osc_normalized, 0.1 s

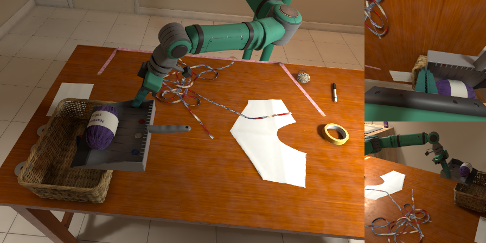R 679 229 194, 32 -31 -89, 70 71 0, 2. Camera 973 759 799, -45 -47 -76, -76 65 5

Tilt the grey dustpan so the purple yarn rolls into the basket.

[0.002, -0.003, 0.008, 0.010, 0.009, 0.001, 1.00]
